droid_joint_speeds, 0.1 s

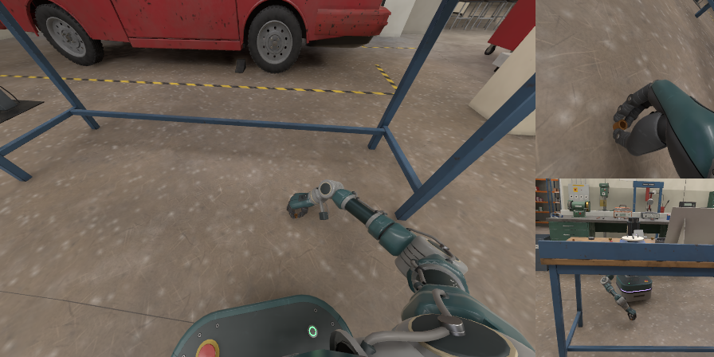R joints 29 45 -43 77 86 -56 -63, 519 -208 39, 0 0 -100, 38 93 0, 7, tips 15 34 124, 25 56 126, 6 56 125, -10 40 60, -21 39 55. Torso joints 30. Base. Head -9 48. Camera 130 -15 749, 66 -11 -74, -16 -99 0

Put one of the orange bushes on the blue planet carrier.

[0.10, 0.40, -0.11, 0.74, 0.01, -0.04, 0.60, 1.00, 0.000, 0.000, 0.000, 0.000, 0.000, 0.000, 0.000, 0.000, 0.000, 0.001, 0.004, -0.013, 0.000, 0.000, 0.000, -0.004, 0.000, 0.000, 0.00, 0.00, 0.00]
